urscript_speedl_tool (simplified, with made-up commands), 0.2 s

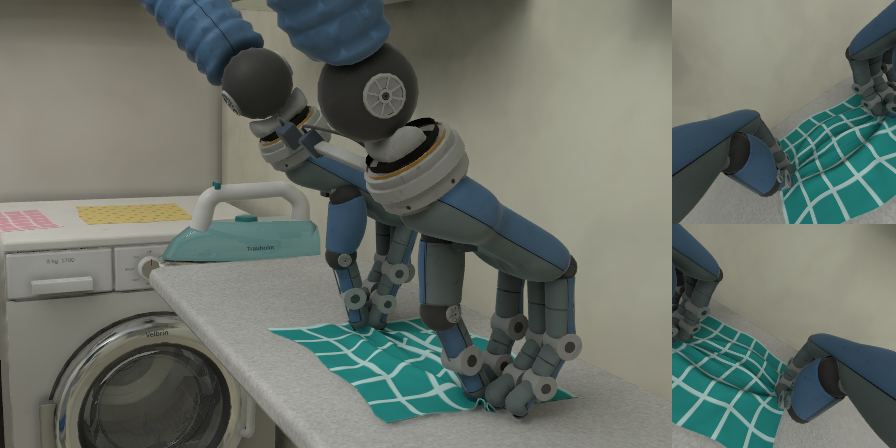R 148 283 727, 0 100 0, 92 -1 39, 0, tips 28 72 193, 38 88 199, 7 84 196, -22 86 194. L 50 281 957, 0 100 0, -92 0 -39, 0, tips 26 -61 199, 37 -81 200, 7 -81 200, -22 -84 193. Camera 1189, 0 18 98, 100 -3 0

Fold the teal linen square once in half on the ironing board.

right: speedl(in_tool([0.004, -0.004, -0.002, 0.00, 0.00, 0.00]), a=5)
right: rq_move(254)
right: set_thumb([0.000, 0.000, 0.000])
right: set_index([0.000, 0.000, 0.000])
right: set_middle([0.000, -0.005, -0.003])
right: set_ring([0.000, 0.000, 0.000])
left: speedl(in_tool([0.000, 0.000, 0.000, 0.00, 0.00, 0.00]), a=5)
left: rq_move(255)
left: set_thumb([0.000, -0.008, -0.002])
left: set_index([0.000, 0.000, 0.000])
left: set_middle([0.000, 0.006, -0.001])
left: set_ring([0.000, 0.006, 0.000])
